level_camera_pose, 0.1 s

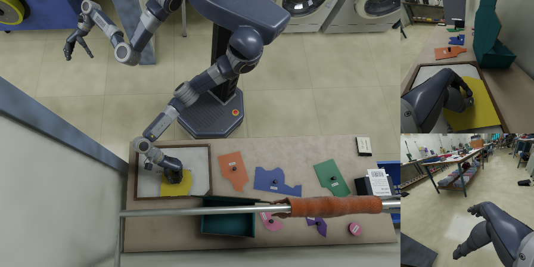R -611 1033 748, 8 71 -70, -99 0 -11, 96, tips 15 -12 123, 21 106 124, 4 106 125, -13 107 122, -28 104 102. L -114 1103 136, 8 76 -65, -99 -2 -14, 4, tips 14 -32 124, 16 -58 126, 7 -44 65, -10 -42 58, -22 -41 52. Base. Camera 1133, 0 95 31, 100 0 0
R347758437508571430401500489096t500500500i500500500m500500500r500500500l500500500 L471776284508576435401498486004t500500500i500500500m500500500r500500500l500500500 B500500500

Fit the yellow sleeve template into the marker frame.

L471777284508576436401498486000t501492498i501508498r500501501l501501501
